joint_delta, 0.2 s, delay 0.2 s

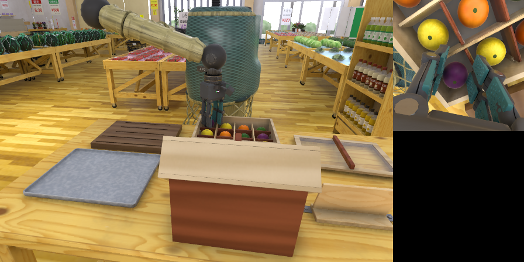R joints 106 9 75 113 100 72 -142, 530 189 71, 0 0 -100, 88 -47 0, 40. Torso joints 559. Base. Camera 1325 509 423, -82 -40 -42, -44 90 0

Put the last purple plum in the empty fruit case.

R499500500499499499495504 B500500500
